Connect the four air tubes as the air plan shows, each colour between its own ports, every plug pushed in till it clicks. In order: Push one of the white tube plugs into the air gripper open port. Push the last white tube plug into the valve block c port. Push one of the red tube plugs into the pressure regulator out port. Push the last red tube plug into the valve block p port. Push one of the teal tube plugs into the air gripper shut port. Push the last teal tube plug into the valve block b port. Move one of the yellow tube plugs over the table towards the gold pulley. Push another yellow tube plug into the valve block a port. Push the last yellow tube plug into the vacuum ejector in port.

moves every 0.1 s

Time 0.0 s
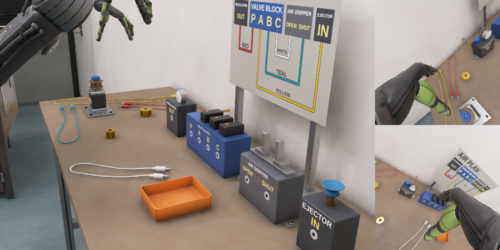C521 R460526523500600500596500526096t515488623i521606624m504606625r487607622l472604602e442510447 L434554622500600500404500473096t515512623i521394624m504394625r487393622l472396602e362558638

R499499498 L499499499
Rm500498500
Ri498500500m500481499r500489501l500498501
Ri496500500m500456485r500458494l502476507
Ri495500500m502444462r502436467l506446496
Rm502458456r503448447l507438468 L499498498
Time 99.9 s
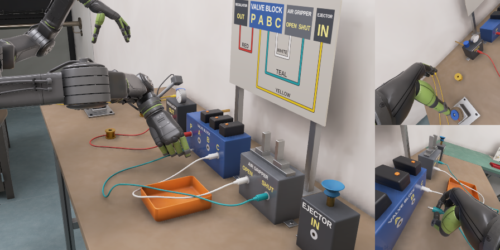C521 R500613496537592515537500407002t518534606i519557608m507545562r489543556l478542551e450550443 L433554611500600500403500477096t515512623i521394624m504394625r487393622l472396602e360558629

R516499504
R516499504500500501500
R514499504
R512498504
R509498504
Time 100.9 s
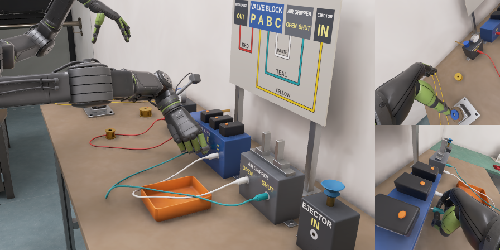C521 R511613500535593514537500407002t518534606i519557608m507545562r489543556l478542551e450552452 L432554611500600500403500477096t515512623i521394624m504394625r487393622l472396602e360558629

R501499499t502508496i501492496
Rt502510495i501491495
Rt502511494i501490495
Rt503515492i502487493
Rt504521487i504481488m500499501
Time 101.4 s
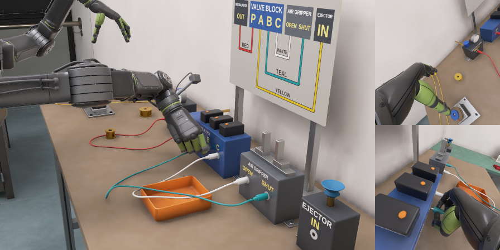C521 R511613500535593514537500407002t517534606i519557607m507545562r489543556l478542551e450552452 L433554611500600500403500477096t515512623i521394624m504394625r487393622l472396602e361558629

R501498499t504522486i504480487
R504498501
R508498503t505523485
R508497504i504480486m500501499
R509496504500500499500
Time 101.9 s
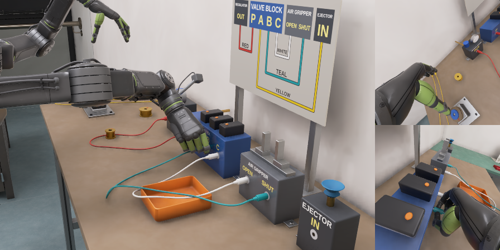C521 R513613501535593514537500407001t516535606i519557608m507545563r489543556l478542551e450553454 L432554611500600500403500477096t515512623i521394624m504394625r487393622l472396602e361558629

R508496503
hold
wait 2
Li499500500m500507500r500502500
Li497500500m500533494r500520501l501508504
Li495500500m501556473r501552487l503537506
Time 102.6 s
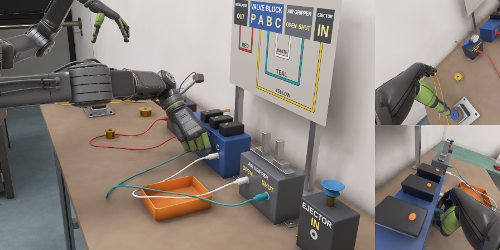C521 R514613502535593514537500407001t516535606i518557608m507546562r489543556l478542551e450553455 L432554611500600500403500477096t515512623i521394624m504398625r487395622l472396602e361558629

Li495500500m502552457r502563458l507561486
Lm502529460r502543447l506555457
Lr502515460l504527453
Lm501502491r501502486l501504471
Lm500500494r500500498l500499491
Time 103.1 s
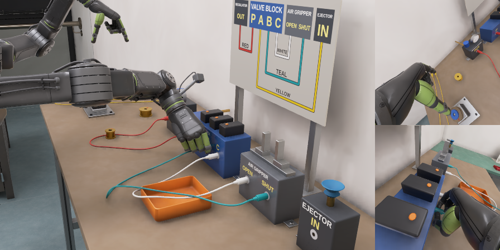C521 R514613502535593514537500407001t516535606i518557608m507546562r489543556l478542551e450553455 L432554611500600500403500477071t515512623i515395624m506456578r490460569l478461563e361558629

Lm500500496r500500497l501500497
Lr500500498
Lr500500498l500500499
Lr500500498
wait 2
R501498499
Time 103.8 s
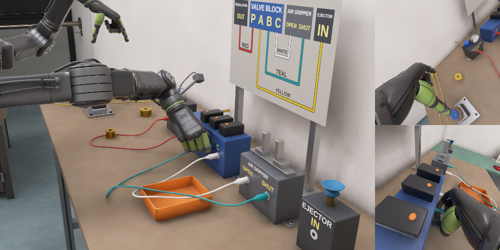C521 R514613502535593514537500407001t516535606i518557608m507546562r489543556l478542551e450553455 L432554611500600500403500477072t515512623i515395624m506456574r490460566l479461560e361558629

R498498497
R496499497
R496499497t504518490i503484491
R497498497t501506497i501494497
R499498498t499499500i500501500
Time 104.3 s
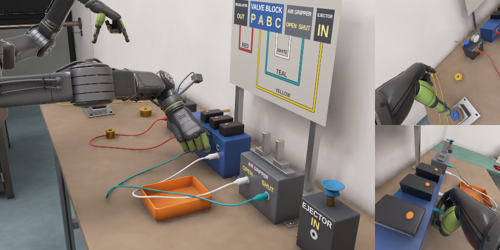C521 R513613501536592514537500407002t519534607i519557608m507546562r489543556l478542551e450553453 L433554611500600500403500477072t515512623i515395624m506456574r490460566l479461560e360558629

Rt498497501i499503500
R498498498t499495500i499505499
R495492496t499491501i499510499m500499505r500499502l501498502
R490484494i499508500m500499506r500498506l501497503
R485477490t500498499i499504500m500500506r500499504l501498505
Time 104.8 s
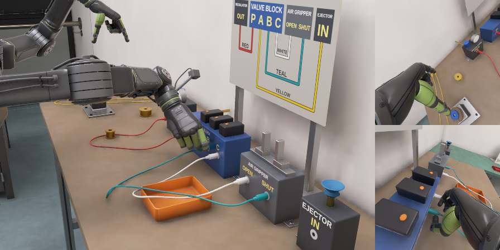C521 R510609500536592514537500407016t517525608i517567608m507544567r490541560l479539553e450550451 L433554611500600500403500477072t515512623i515395624m506456574r490460566l479461560e361558629

R480472485m500500506r500499503
R475467478m500499505r500500502
R472464470t500501500m500499504l500500502
R471464462t500501500m500499503r500500502e490473458
R473466456r500500502l500500502e485470455
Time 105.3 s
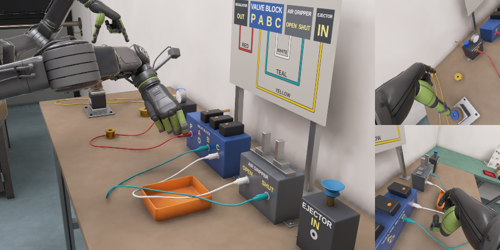C521 R496591485536592514537500407013t517527606i517567608m507543574r490541563l478539557e447538433 L433554611500600500403500477072t515512623i515395624m506456574r490460566l479461560e360558629

R478472450r500500502e481476450
R482479445500499500500r500500502l501500502
R486485441
R490488440500499500500
R492490440r500499501
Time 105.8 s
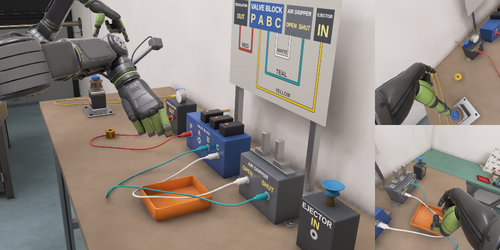C521 R488581454537592515539500408013t517527606i517567608m507543574r490541565l479539559e434532403 L433554611500600500403500477072t515512623i515395624m506456574r490460566l479461560e360558629

R492490440501499499500
R492490440
R491491441500500499500
R492492446500500499500
R493492453500499499500
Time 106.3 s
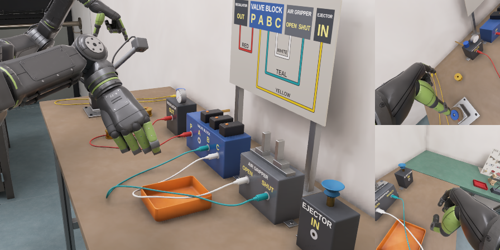C521 R484577423538591517540500409013t517527606i517567608m507543574r490540566l479539560e413542379 L433554611500600500403500477072t515512623i515395624m506456574r490460566l479461560e360558629

R495494465500499499500
R496496477
R498497489
hold
hold
